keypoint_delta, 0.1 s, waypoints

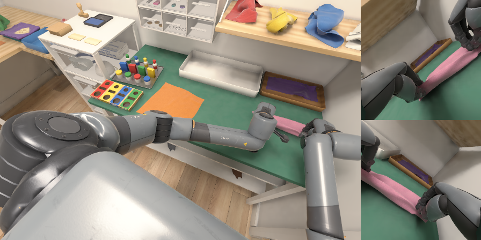R 527 572 313, 11 98 18, 51 -21 83, 0, tips 16 50 120, 24 54 124, 6 56 125, -13 49 121. L 373 579 400, 18 94 28, -50 34 -80, 0, tips 15 -40 124, 24 -51 125, 6 -52 125, -13 -47 121. Base. Camera 612, 0 83 56, 100 0 0

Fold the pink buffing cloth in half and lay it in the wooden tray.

R500500498501499502501499502t506523486i498482491m500488494r500500500 L503498504494503492494505492t507462479i498524488m500511494r500499500 B500500500
